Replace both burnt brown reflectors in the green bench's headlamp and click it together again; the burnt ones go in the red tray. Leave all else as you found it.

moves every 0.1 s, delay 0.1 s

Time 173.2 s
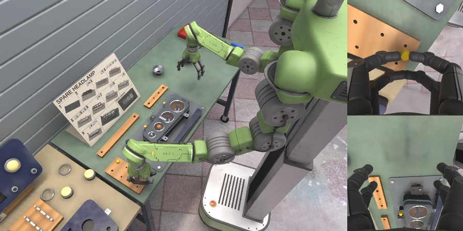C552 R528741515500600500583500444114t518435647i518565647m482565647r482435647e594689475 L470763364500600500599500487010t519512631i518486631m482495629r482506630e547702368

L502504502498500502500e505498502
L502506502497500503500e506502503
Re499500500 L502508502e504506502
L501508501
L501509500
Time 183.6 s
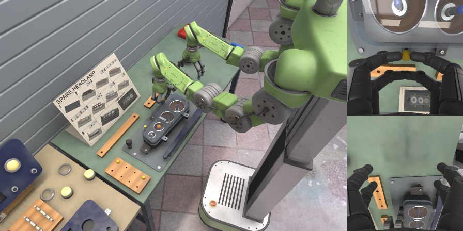C552 R528741515500600500583500444114t518435647i518565647m482565647r482435647e594689475 L489753474500600500448500415010t518514631i518488631m482495629r482505629e540687416

L495474480i499515490m500511493
L490484466t500491495i499514491m500510494r500490494
L486493455t500492495i499513492m500509495
L484499449i499513492r500491494
L483500447i499512492
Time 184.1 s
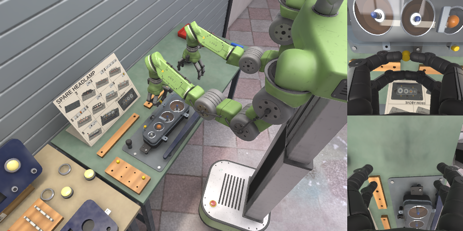C552 R528741515500600500583500444114t518435647i518565647m482565647r482435647e594689475 L483744456500600501448500415010t518514631i518488631m482495629r482506629e541689405

L483500447i499512492m500508495
L484500447t500493496i499512493r500491495
L484499448i499512493
L484499448
L484500448
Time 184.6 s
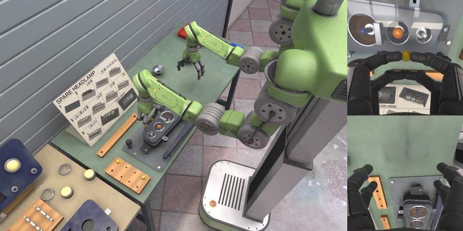C552 R528741515500600500583500444114t518435647i518565647m482565647r482435647e594689475 L474744431500600501448501415010t518514631i518488631m482495629r482506629e541692394

L483500448
L483500448
L484499448i499512493
L484499448i499512493
L484499448i499512493
